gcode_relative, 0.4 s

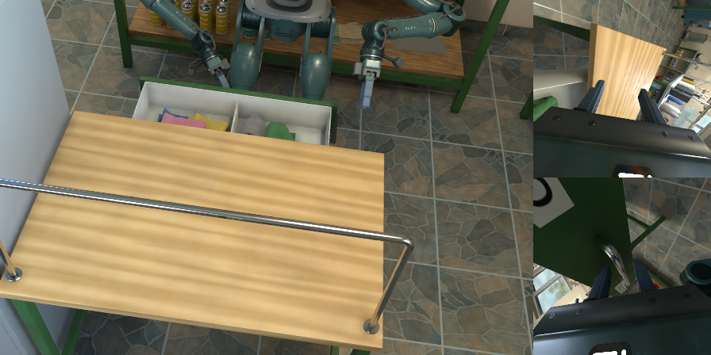R 285 -156 696, 67 57 -47, -57 -1 -82, 39. L 503 264 946, 76 -1 -65, 65 0 76, 60. Base. Camera 1798 41 2210, -61 -2 -79, -12 99 7

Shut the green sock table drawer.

T1 G91 G1 X3.6 Y2.3 Z-1.7 A0.0 B0.0 C0.0 S35.7
